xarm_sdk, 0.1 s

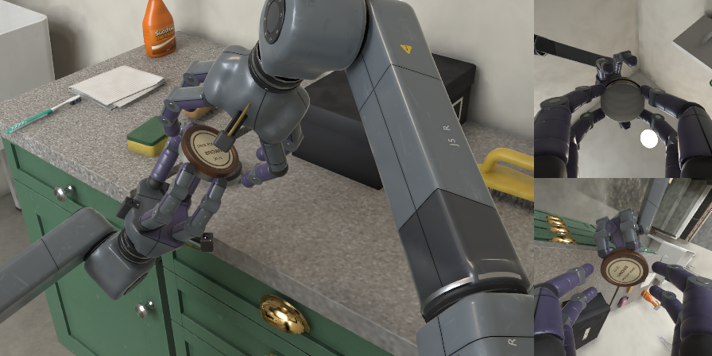R 609 100 234, 14 64 -75, -38 74 56, 93, tips 22 -56 176, 22 56 176, -22 55 176, -22 -55 176. L 593 116 207, 22 -55 81, 76 62 21, 52, tips 23 34 175, 22 -37 176, -22 -37 176, -22 36 176. Camera 93 -445 658, 62 57 -54, 66 -75 -4
right.set_servo_cartesian([609.4, 100.0, 234.0, 143.5, 20.5, -167.2])
right.set_gripper_position(520)
right.move_thumb(21.9, -55.9, 175.9)
right.move_index(22.1, 55.9, 176.0)
right.move_middle(-22.1, 55.2, 176.1)
right.move_ring(-22.1, -55.3, 175.9)
left.set_servo_cartesian([592.6, 116.3, 207.2, 14.5, 33.5, -42.6])
left.set_gripper_position(292)
left.move_thumb(22.6, 34.2, 175.1)
left.move_index(22.1, -36.9, 175.7)
left.move_middle(-22.1, -37.4, 175.8)
left.move_ring(-22.1, 36.0, 175.7)

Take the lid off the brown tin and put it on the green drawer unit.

right.set_servo_cartesian([605.5, 99.5, 232.5, 144.9, 17.7, -158.3])
right.set_gripper_position(519)
right.move_thumb(21.9, -56.0, 175.9)
right.move_index(22.1, 55.5, 176.1)
right.move_ring(-22.1, -55.7, 175.9)
left.set_servo_cartesian([592.4, 116.2, 207.5, 14.5, 33.5, -42.6])
left.set_gripper_position(208)
left.move_thumb(21.6, 10.3, 167.1)
left.move_index(22.1, 1.1, 161.7)
left.move_middle(-22.1, -0.3, 162.8)
left.move_ring(-22.1, -1.0, 161.7)
